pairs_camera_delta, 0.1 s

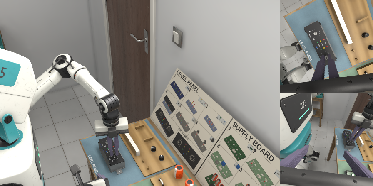R -207 311 1085, -28 8 96, 93 -23 30, 128. L -109 250 1337, 2 82 58, 99 -10 10, 11. Camera 1056, -2 -82 -58

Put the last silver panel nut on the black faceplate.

R: position x=+0 y=+0 z=+0 | L: position x=+0 y=+2 z=+1 rotation rx=+0.0 ry=+0.1 rz=+0.0 grip=-11
